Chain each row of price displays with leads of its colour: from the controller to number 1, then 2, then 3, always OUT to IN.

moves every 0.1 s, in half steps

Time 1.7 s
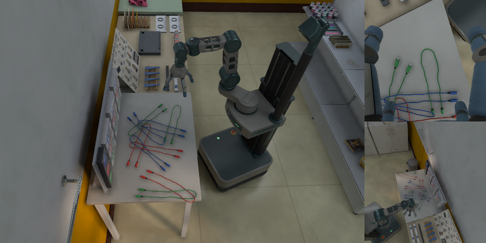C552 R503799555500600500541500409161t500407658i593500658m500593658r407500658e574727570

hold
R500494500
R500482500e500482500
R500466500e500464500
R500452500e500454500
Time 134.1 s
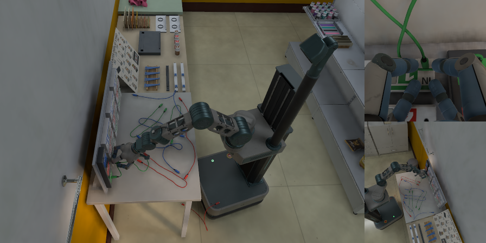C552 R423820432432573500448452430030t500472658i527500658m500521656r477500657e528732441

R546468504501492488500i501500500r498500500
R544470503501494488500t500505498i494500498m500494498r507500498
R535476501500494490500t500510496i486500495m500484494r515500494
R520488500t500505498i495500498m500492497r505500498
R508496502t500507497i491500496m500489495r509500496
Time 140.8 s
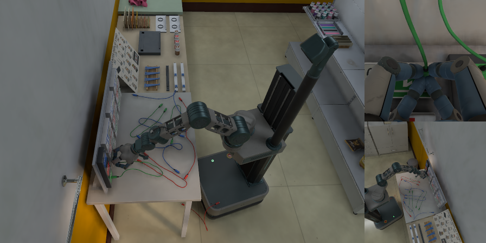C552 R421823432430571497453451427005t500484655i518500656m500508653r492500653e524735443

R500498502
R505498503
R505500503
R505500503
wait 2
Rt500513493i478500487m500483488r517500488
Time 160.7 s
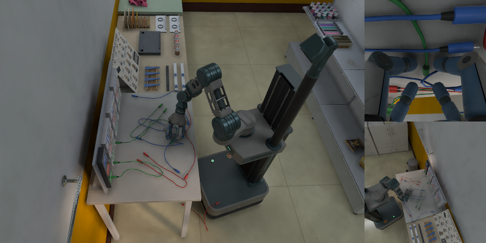C552 R496838482476580444543457421042t500470657i530500657m500531657r470500657e538726499

R487510467
R484506458t500498501i502500501
R485504454
R485504454t500496502i504500502
R486500458i505500502
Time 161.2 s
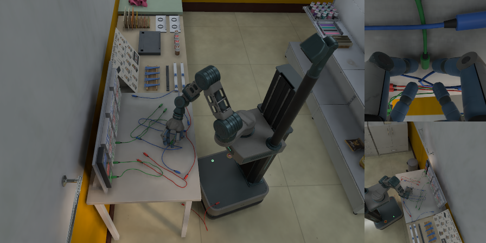C552 R492839472476580445543458420040t500472656i528500656m500531657r470500657e536725494

R489494467t500501502i499500502m500496500r504500500
R496480489502500498500t500503501i497500501
R505466515505500497500r504500500
R513456537511500494500t500506498i491500497m500493498r508500498
R517456546516500493500t500516492i477500488m500478489r523500489
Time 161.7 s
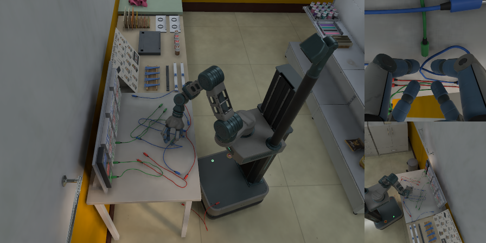C552 R493831474479584450542461418030t500476657i523500657m500525656r476500656e539720488

R514466542514500493500t500499500i501500500m500499501r500500501
R510476531509500496500t500496502i506500503
R505488517505500497500t500491504r488500505
hold
R500500500
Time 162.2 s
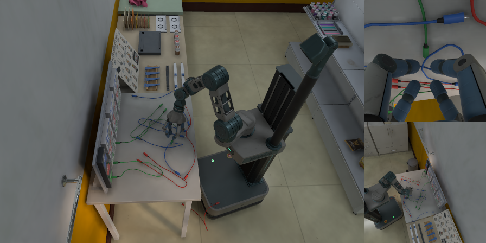C552 R495827480481587455541465416031t500475657i525500658m500524657r475500657e544716484

Ri501500500m500501500
hold
hold
R500500498
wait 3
R505506507513500495500
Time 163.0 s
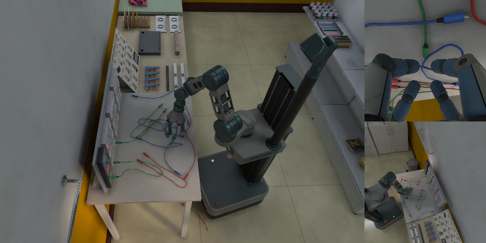C552 R495827480482588456540466415032t500475657i526500658m500525658r475500657e544716484

R509514516525500489500
R512524523538500484500
R513532527545502481500
R507538516538502486500
R500538500522500490500
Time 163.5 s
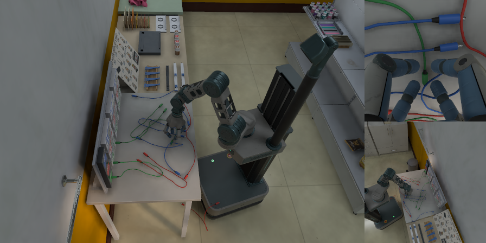C552 R498835485493599484537488408032t500475657i526500658m500525658r475500657e543716474

R492534488
R490528481504500499500
R486518481
R480510488
R473504502500496500500
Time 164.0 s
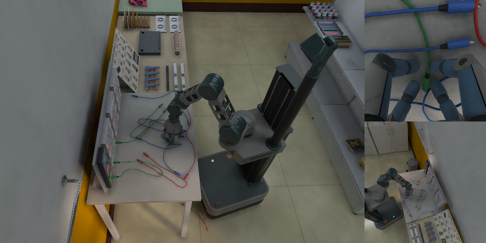C552 R494841482495599487537490408032t500475657i525500657m500525657r475500657e538719472

R468502516500492500500
R465502521500490500500
R469498522500490502500
R480484516498492502500
R492468510493496503500
